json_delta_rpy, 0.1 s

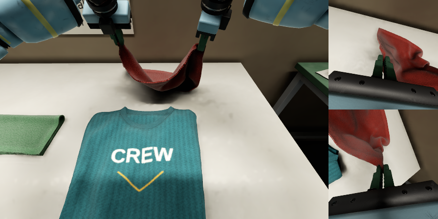R 698 -116 1012, 38 1 -92, 88 -29 37, 6. L 730 146 1013, 49 0 -87, 0 -100 0, 5. Base. Head 0 46. Camera 223 0 1217, 70 0 -72, 0 -100 0

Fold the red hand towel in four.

{"right": {"position": {"x": 1.1, "y": -3.2, "z": 12.4}, "rotation": {"roll": -0.7, "pitch": -1.6, "yaw": 2.2}, "grip": 0.06}, "left": {"position": {"x": -3.4, "y": 3.4, "z": 13.3}, "rotation": {"roll": 0.0, "pitch": -0.4, "yaw": 0.0}, "grip": 0.06}}
